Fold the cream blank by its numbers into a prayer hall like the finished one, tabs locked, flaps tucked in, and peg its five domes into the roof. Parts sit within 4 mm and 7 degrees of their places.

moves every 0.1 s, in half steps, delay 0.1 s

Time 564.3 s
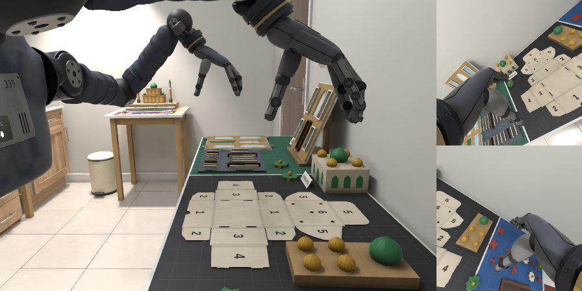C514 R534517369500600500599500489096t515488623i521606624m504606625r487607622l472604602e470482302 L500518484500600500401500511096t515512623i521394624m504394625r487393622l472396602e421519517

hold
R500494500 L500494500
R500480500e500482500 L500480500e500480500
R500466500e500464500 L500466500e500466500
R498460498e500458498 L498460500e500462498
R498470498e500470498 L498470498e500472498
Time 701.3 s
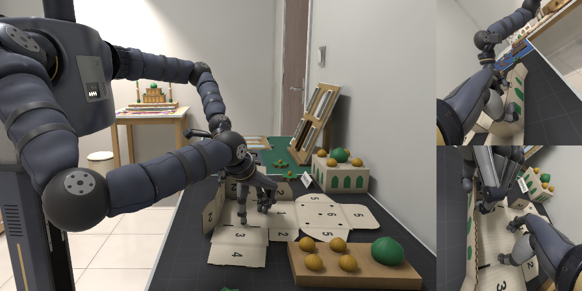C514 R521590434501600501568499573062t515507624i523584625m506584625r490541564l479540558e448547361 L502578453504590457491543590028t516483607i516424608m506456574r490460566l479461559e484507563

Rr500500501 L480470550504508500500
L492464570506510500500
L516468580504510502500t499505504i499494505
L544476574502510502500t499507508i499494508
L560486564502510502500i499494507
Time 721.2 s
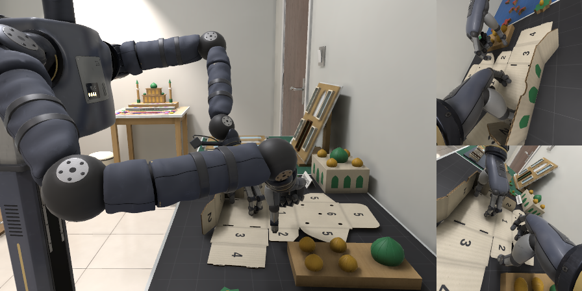C514 R533582414507598518534481592044t515505623i515585617m506543575r490541566l478539560e450541358 L515590448501600500440501580072t514498624i523411625m506412625r490459565l479460558e497484523

R506518496t500505499i500496499m500500499
R506518496t500499502i500499500
R504516498t500500498
R504516498i500502500
R504514498
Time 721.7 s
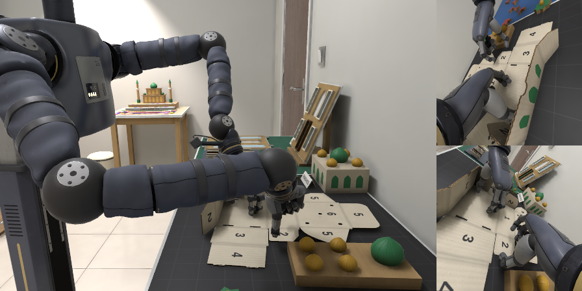C514 R533585414507598518534481592039t515509619i515583616m506543574r490541566l478539560e450542359 L515590448501600500440501580072t514498624i523411625m506412625r490459565l479460558e497484523

R506514496
R506512498
hold
R504504500
hold
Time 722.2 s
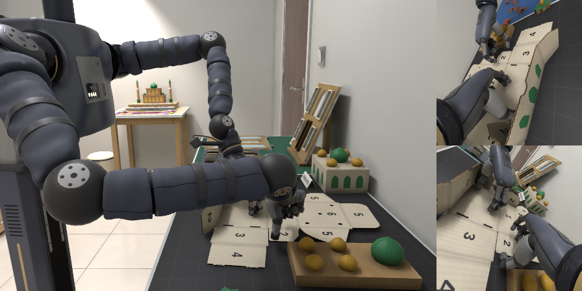C514 R533588413507598518534481592039t515509616i515584616m506543574r490541566l478539560e450543359 L515590448501600500440501580072t514498624i523411625m506412625r490459565l479460558e497484523

hold
R504510500
R504516502502500500500
R504518504504500500500
R506516504504500500500e500500502
R506512506
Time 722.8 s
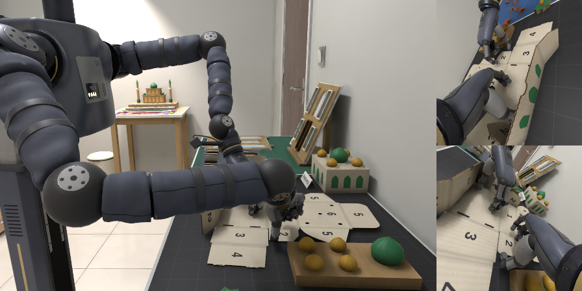C514 R532590414507598519534479592039t515509616i515584616m506543574r490541566l478539560e449544360 L515590448501600500440501580072t514498624i523411625m506412625r490459565l479460558e497484523

R508508510
R508506514
R508504514
R506502512
R506498512t500504499
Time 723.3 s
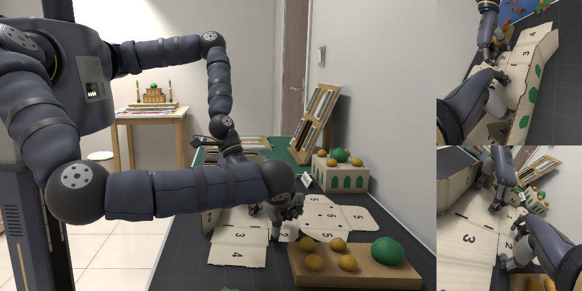C514 R533590416508598519534479592042t515506616i515584616m506543574r490541566l478539560e450544360 L515590448501600500440501580072t514498624i523411625m506413625r490459565l479460558e497484523

R506492510
R506486510t500506498
R506484512t500507498
R506482514t501508498
R508482518
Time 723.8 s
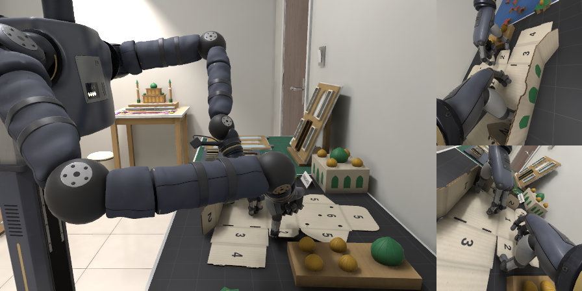C514 R533587416508598519534480592043t514506616i515584616m506543574r490541566l478539560e450543360 L515590448501600500440501580072t514499624i523411625m506413625r490459565l479460558e497484523

R508482522t501509497
R508484526
R508484526t501509497
R506486510
R502492490
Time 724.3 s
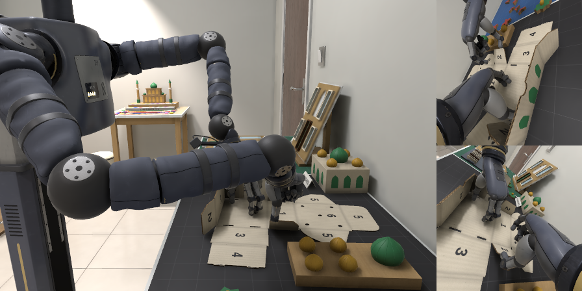C514 R533580420508598519534480592037t515512614i515584616m506543574r490541566l478539560e452541359 L515590448501600500440501580072t514498624i523411625m506413625r490459565l479460558e497484523

R502514472500500500500t500502500
R502538464498500502500t499496502
R502556472498500502500t499495502
R504554488500500500500t499495501
R510528512510500494500
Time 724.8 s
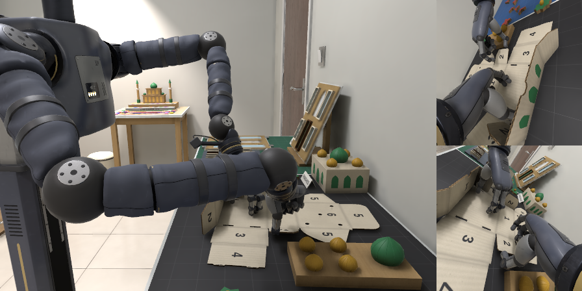C514 R533587414507598518534481592037t515511615i515584616m506543574r490541566l478539560e450542359 L515590448501600500440501580072t514498625i523411625m506412625r490459565l479460558e497484523

R516500530516500490500t500499500
R520478540510494488500
R522470544498488488500
R524476552490484490500
R522488556486482492500t500501500
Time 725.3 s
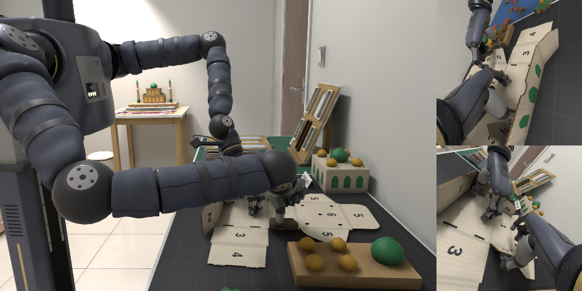C514 R536583423515596524526473593040t515509615i515584616m506543574r490541566l478539560e451544362 L515590448501600500440501580072t514498625i523411625m506412625r490459565l479460558e497484523

R524504558484484492500
R524518556484488490500e534490536
R518534550490494494500e522498532
R512542540496498498500
R508534522
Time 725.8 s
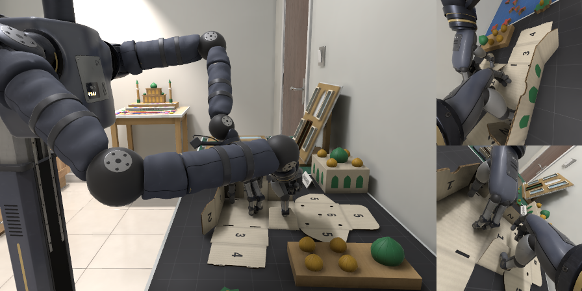C514 R540586437520597514515483597039t515509615i515584616m506543574r490541566l478539560e460542371 L515590448501600500440501580072t514498625i523411625m506412625r490459565l479460558e497484523

R506516508
hold
Rt500500501
hold
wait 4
R506506498t500502496i500496494
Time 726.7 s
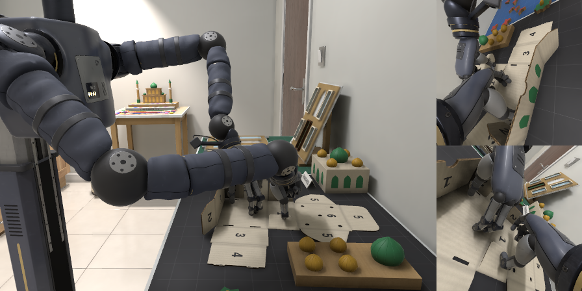C514 R541589439520597514515483597039t515510616i515584616m506543574r490541566l478539560e461543374 L515590448501600500440501580072t514498625i523411625m506412625r490459565l479460558e497484523

R506504494t501504493i501495493
R506500490498500500500t501505493i501495493
R506498486t501505495i501496497
R508498484498500502500t501504497i501496498
R508500484496500502500t501505499i501496500
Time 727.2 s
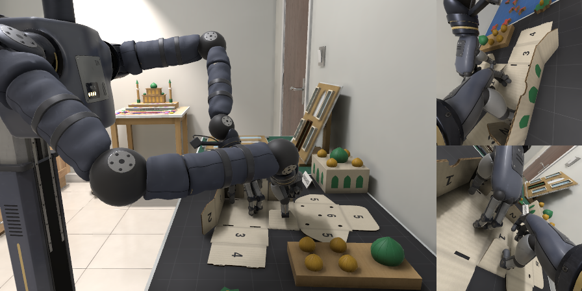C514 R541588436520597513515484598029t516516607i516577608m506543574r490541566l478539560e461542373 L515590448501600500440501580072t514498625i523411625m506412625r490459565l479460558e497484523

R508498484496500500500t501505499i501495500
R508498484494500498500t500505500i500495500
R508498482494500498500t500503500i500495500
R508500480494500498500t500502500i500495500
R506500480494500500500i500495500
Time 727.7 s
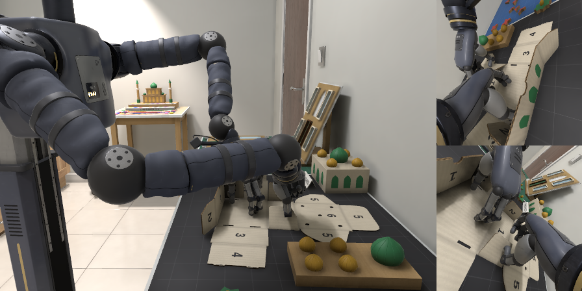C514 R542586432521597508514489598019t517522607i517570608m506543574r490541566l478539560e461541371 L515590448501600500440501580072t514498625i523411625m506412625r490459565l479460558e497484523

R506502480494500500500t501503500i501495500
R506502482494500498500t501504500i501495500
R506504482494500498500i501495500
R504504480494500498500t500504500i500495500
R504506480494500498500t500504500i500495500
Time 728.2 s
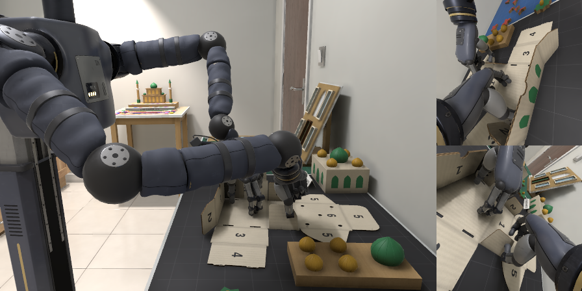C514 R542586427523597503514493599012t518526606i518563608m506543574r490541566l478539560e460539369 L515590448501600500440501580072t514498625i523411625m506412625r490459565l479460558e497484523

R506506480496500498500t500504500i500495500
R506504480496500498500t500504500i501495500
R506504480494502498500t500504500i501495500
R504504488t500504500i501495500
Rt500504500i500495500
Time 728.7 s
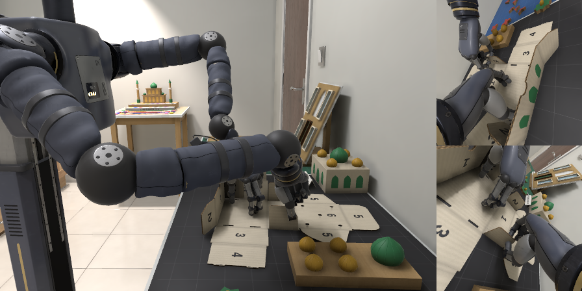C514 R542586422526597498515498599001t517533607i519555608m506543574r490541566l478539560e459539366 L515590448501600500440501580072t514498625i523411625m506412625r490459565l479460558e497484523

R506506498t500502499i500496499
Rt501504497i501496497m500500499r500500499l501501499
Rt501511493i502490492m500500497r500500497l501501498
Rt502518489i503485488l501500497
Rt501514492i502488492m501500497r500500497l501500497
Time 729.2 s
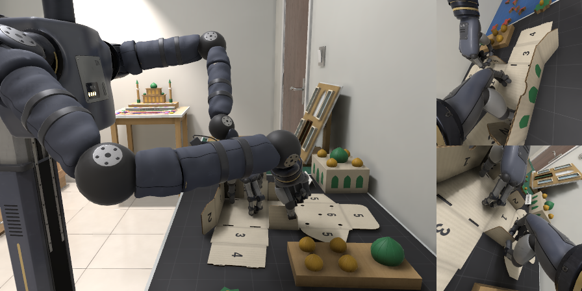C514 R542586421526597498515498599000t518536605i520550606m506544572r490541564l479540558e459539365 L515590448501600500440501580072t514498625i523411625m506412625r490459565l479460558e497484523

Rt501515492i502487492m501500497r500500497
Rm500500497l500500498
Rt501513492i502489492m500500497r500500497l500500498
Rt501510495i501492495m500500497l500500498
Rm500500497r499500497l500501498
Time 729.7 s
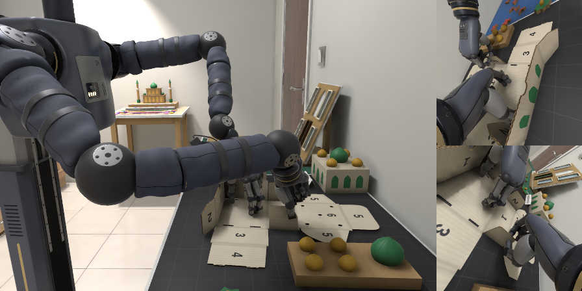C514 R542586421526597498515498599000t518536606i520550607m506544567r491541560l479539555e459539366 L515590448501600500440501580072t514498625i523411625m506412625r490459565l479460558e497484523

Rm500500497l500501498
Rm500500497r500501498l500501498
R504506500t501512494i501490493m500501498
Rt501514492i501488491r500501499l500501499
Rt502516490i502486489r499501499
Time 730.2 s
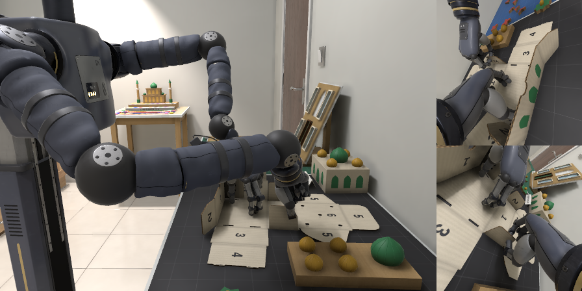C514 R542586421526597498515498599000t518536606i520550607m506544563r490541557l478541552e459539366 L515590448501600500440501580072t514498625i523411625m506412625r490459565l479460558e497484523

Rt502512493i502489492m500501499l500501499
Rt502509495i502491494r500501499
Rr500502499
R498500498502500498500
R486486494504500494500
R474480494506500490500t502511494i502491493
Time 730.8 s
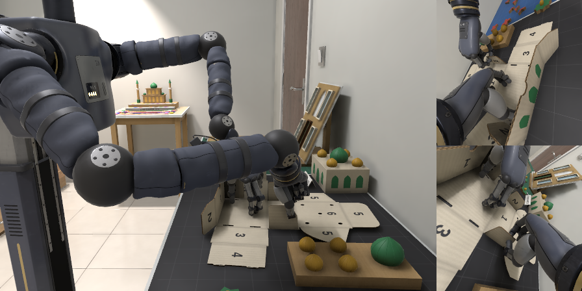C514 R542585421527596498515498599000t517536606i519550608m506546562r490543556l478542551e458539365 L515590448501600500440501580072t514498625i523411625m506412625r490459565l479460558e497484523

R468482498506500488500t503513493i503489492
R466486504506500490500t502511494i502491493
R464490506506500490500t502513493i502489492
R462496506506500490500t502515491i503487490
R460502506506500490500t503517489i503485488
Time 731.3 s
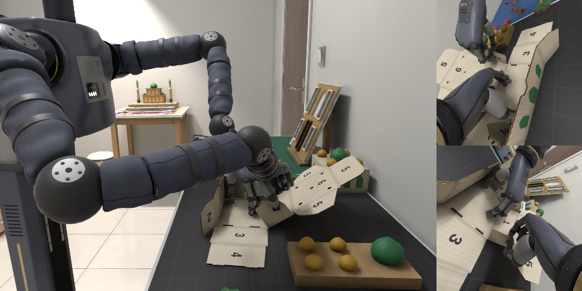C514 R533579422538592503515491599000t517536606i520550608m506546562r490544555l478542551e449541356 L515590448500600500440501580072t514498625i523411625m506413625r490459565l479460558e497484523

R460508506506500490500t504519488i504483486
R462514506506502490500t504521486i504482484
R464520506506502492500
R466526506506502492500
R474526506504500494500 Lt501493500i500501500m500499500r500500499
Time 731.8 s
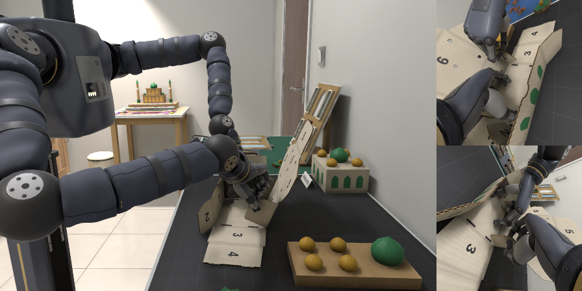C514 R522580423547588507515484598000t516537606i519550608m506546562r490544555l478542551e437544350 L515590448501600500440501580075t514500624i523410625m506411625r490459565l479460558e497484523

R488520504 Lt501489500i500504500m500502500r500500497l500500498
R502514502502500500500 Lt501486501i500506501m500503501
Lt501488501i500505501m500502501r500500497l501500498
Lt501492501i500503501m500499501r500500497l501499498
Lt502495501l500499498
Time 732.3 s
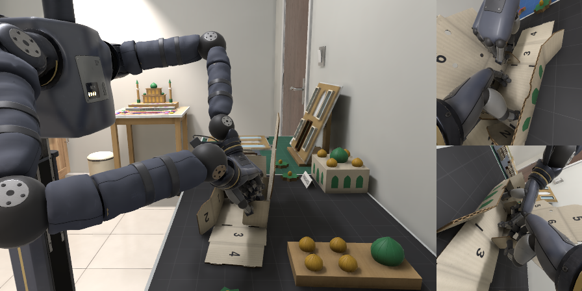C514 R520582424550586509515482597000t516537606i520550608m506546562r490544555l478542551e432545348 L515590448501600500440501580071t514497624i523410625m506414624r490460562l479460556e497484523

Lt502496501i500502500m500497501r499499499
Lt502497501i500501500r499499501l500501501
Rt505520487 Lr500500502
R504508500 L498516506t502498500m500496501r500500502l500501502e502518508
L498478506r500500502l500500502e498494524
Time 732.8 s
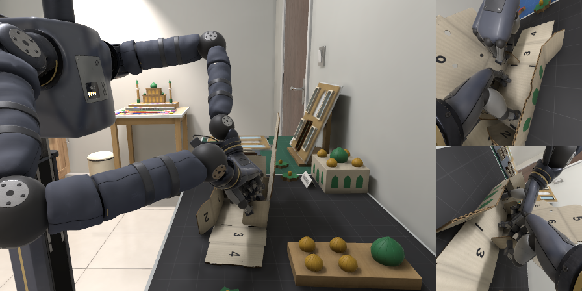C514 R520582424550586509515482597000t516537606i520550608m506546562r490544555l478542551e432545348 L515590448500600500440500580071t514497625i523409625m506413624r490459562l479460555e497484523

L498442504t501500500i500502500r500500502e492472538
L496416502496502498500t500502500i500499500m500499500r500500502l500500502e488460542
L490422500496504496500r500500502e488468542
L486440500496506498500t500501500r500500502e488474536
Re504496498 L472460504496512498500l501500501e490484532
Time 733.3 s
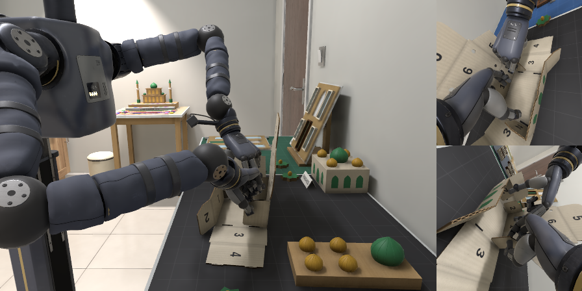C514 R520582424550586509515482597000t516537606i520550608m506546562r490544555l478542551e432545348 L514574449502600499442502581073t515497625i523409625m506410625r490459565l478460558e495478532

R502508500 L452474506494520496500e490490536
L454486506494520498500
L474496504
hold
L502504498500500500500
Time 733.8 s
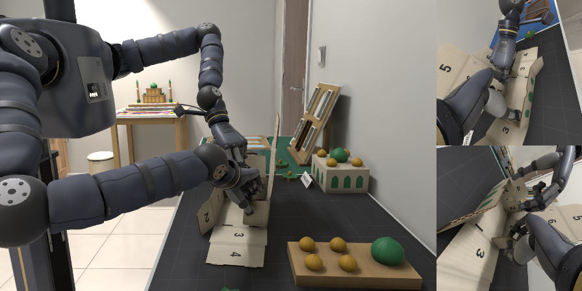C514 R520582424550586509515482597000t516537606i520550608m506546562r490544555l478542551e433544348 L505569450503600494452506588073t515497625i523409625m506410625r490459566l479460559e493475539

hold
hold
L494510502
R500510500t506520488i505481483 L488518502498498500500
L494520502
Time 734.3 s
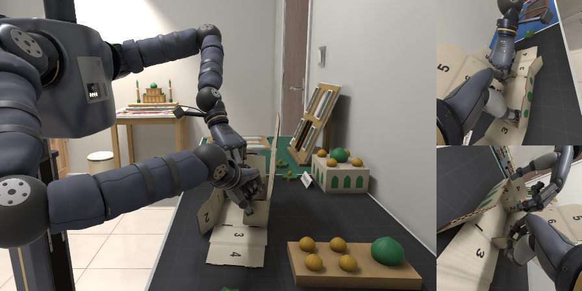C514 R520582424550586509515482597000t516537606i520550608m506546562r490544555l478542551e433544348 L504570450503600494452506588073t515497625i523409625m506410625r490459566l479460559e493476539

R500510500 L504516500
R500510500 L510510498
L512506498
L514502498
L514500498
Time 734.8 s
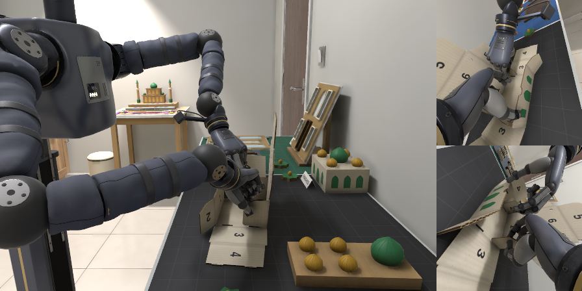C514 R519582424550586509515482597000t516537606i519550608m506546562r490544555l478542551e432545348 L505573450503600494451507587073t515497624i523409625m506410625r490459566l479460559e494481540

hold
L504498500
L498480504t499499500
L494464506
L496470506e492488518
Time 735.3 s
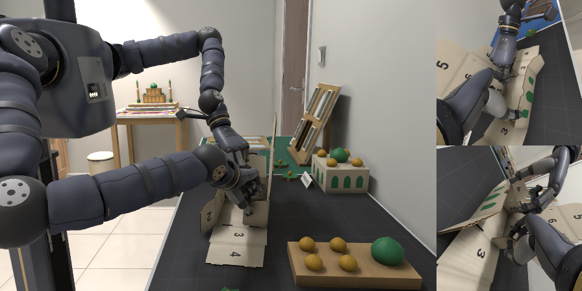C514 R519582424550586509515482597000t516537606i519550608m506546562r490544555l478542551e432545348 L506570450503600494451507587073t515498624i523409625m506410625r490459566l479460559e493478540

Le498532528
Le500560534
L502502500e498568534
Le494574536
Le492576530
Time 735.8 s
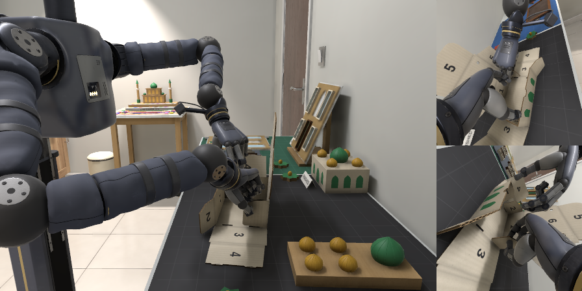C514 R519582424550586509515482597000t516537606i519550608m506546562r490544555l478542551e432544348 L506567450503600494451507587073t515497624i523409625m506410625r490459566l479460559e492486547

L502502500e488578528
Le486578522
Le484576518
Le482578512
Le478578510
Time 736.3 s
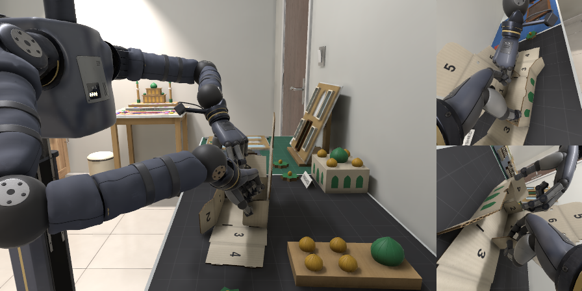C514 R519583424550586509515482597000t516537606i519550608m506546562r490544555l478542551e432544348 L506567450503600494451507587073t515497624i523409625m506410625r490459566l479460559e489506554

Le476578502
Le474576498
Rt507520489 Le472576492
Le470576488
Le468576482
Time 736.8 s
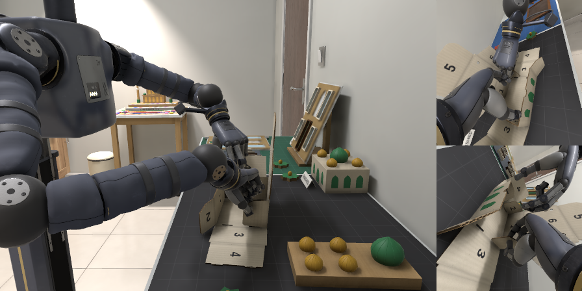C514 R519583424550586509515482597000t516537606i519550608m506546562r490544555l478542551e432544348 L506567450503600494451507587073t515497624i523409625m506410625r490459566l479460559e482526554

Le464576478
L504494506500502500500t500505500i500495500m500494500e466562482
L516474534498512498500t500513499i500487499m500486500e478516516
L530456564496522498500t500514499i500486499m500485500e488474554
L536454582494526498500
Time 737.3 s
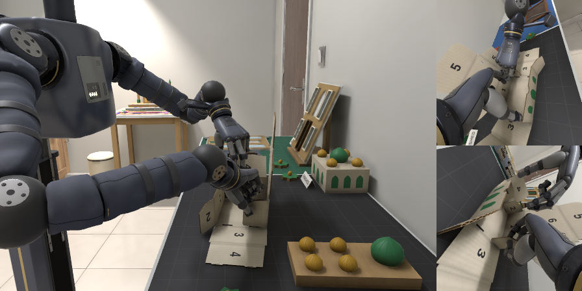C514 R519583424550586509515482597000t516537606i519550608m506546562r490544555l478542551e432544348 L508563455504600493457508590092t515506624i523400625m506400626r490459566l479460559e474541552

L532466588492528498500
L528482590490530498500
L524498592488532500500
L522508594486532500500
L520512594486534498500
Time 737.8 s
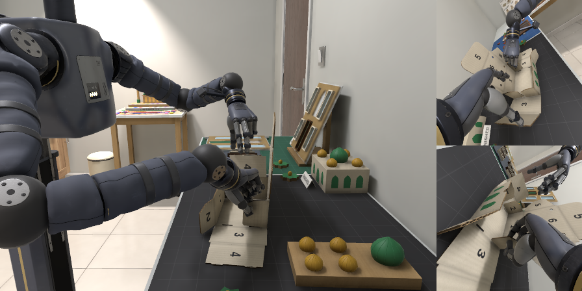C514 R519583424550586509515482597000t516537606i519550608m506546562r490544555l478542551e432544348 L515558478502599483482517597096t515512623i523394624m506394625r490459566l479460559e467532570

L520512594486534498500
L520512592486532500500
L520514586488530500500
L516512574490526498500
L510506542494516500500
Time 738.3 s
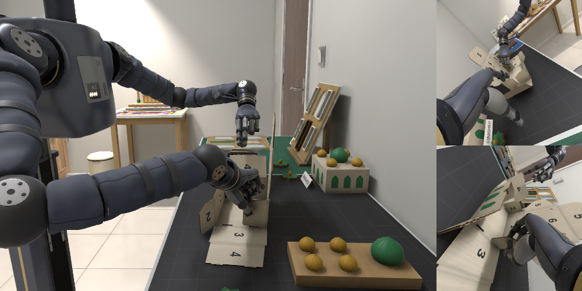C514 R519583424550586509515482597000t516537606i519550608m506546562r490544555l478542551e432544348 L519560502497596471510530595096t515512623i523394624m506394625r490459566l479460559e460531578

hold
L502500498500502500500
hold
hold
hold
hold
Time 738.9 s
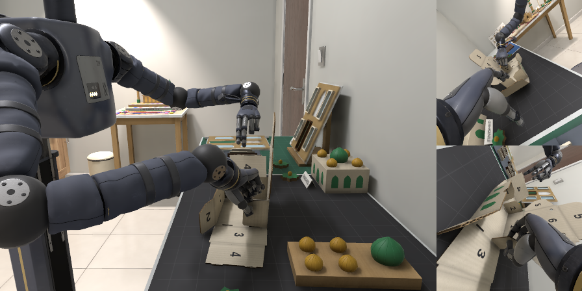C514 R519583424550586509515482597000t516537606i519550608m506546562r490544555l478542551e432544348 L520561506495595469515532594096t515512623i523394624m506394625r490459566l479460559e460531577

Rt508520489i505481482 L500500500
L498500502
hold
hold
L502506502502500500500t500498501i500502501m500502500
L506530514t500499501i500501501m500501500
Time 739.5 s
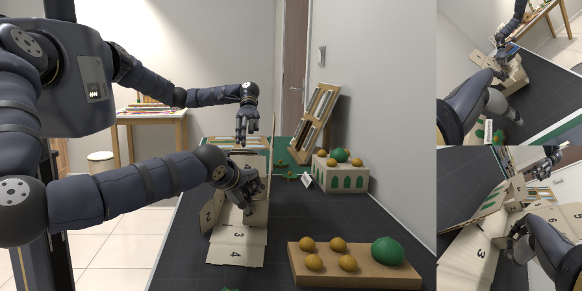C514 R519583424550586509515482597000t516537606i519550608m506546562r490544555l478542551e432544348 L519561506495595469515532594096t515512623i523394624m506394625r490459566l479460559e460531578

L508552526504500500500
L504554516506500500500
L500544496
L500538482504500498500
L498532480506500498500
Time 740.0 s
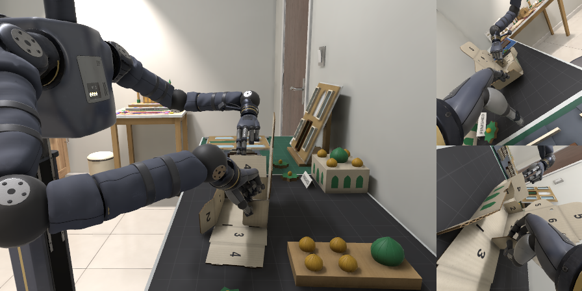C514 R519583424550586509515482597000t516537606i519550608m506546562r490544555l478542551e432544348 L520571509495596472515528595096t515511623i523395624m506395625r490459566l479460559e459534577

L496508472
L494482462500500500500t500499501i500501501m500502500
L494476454494500502500e512498492
L494486452492500502500t500498501i500503501m500503500
L494492450488500502500
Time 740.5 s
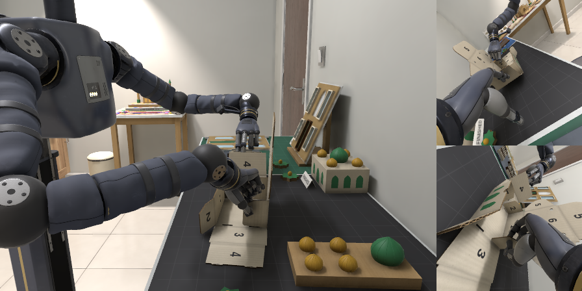C514 R519583424550586509515482597000t516537606i519550608m506546562r490544555l478542551e432544348 L519572500496596473515527595096t515510624i523396625m506396625r490459566l479460559e460535574

L492494450488500502500t500497501i501502500m500503500
L492494448488500502500t500492502i501500500
L492494446486500502500t500483503i500503501m500507501r500500498l500500498
L492496446486500502500t501471502i499508501m500512500r500500497
L492498446486500502500t501470500i499511502m500514500r500500497l501500497
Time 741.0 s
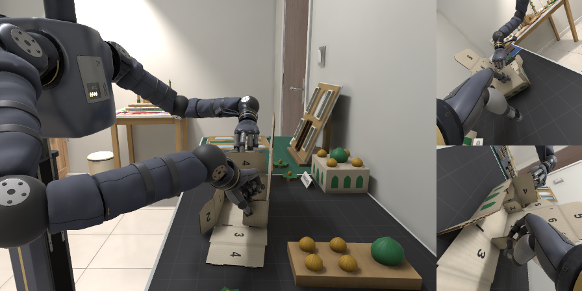C514 R519583424550586509515482597000t516537606i519550608m506546562r490544555l478542551e432544348 L517570486494592462515538591084t515501626i524403627m506401626r490459565l479460559e462539570

L492500446488500502500t502471496i499514501m500514499r500500497
L492504448490500502500t501482495i500511499m500510499r500500497l501499498
L494506450490500502500t499520499i501498497m500499500r500500502l500500503
L494508452490500502500t498524500i502496495m500498500r500499504l500500503
L496508464t499527500i502489495m500492500
